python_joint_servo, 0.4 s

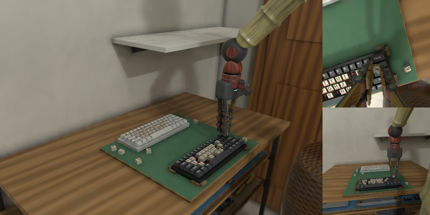R joints -25 -8 35 113 -1 40 31, 398 171 79, 0 -1 -100, -10 -100 1, 14. Torso joints 95. Camera -173 912 512, 73 -57 -37, -61 -79 2
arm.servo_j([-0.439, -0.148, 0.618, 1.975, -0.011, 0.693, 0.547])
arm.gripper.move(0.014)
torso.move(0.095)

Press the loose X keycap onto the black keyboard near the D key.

arm.servo_j([-0.596, -0.129, 0.614, 1.955, 0.002, 0.700, 0.038])
arm.gripper.move(0.010)
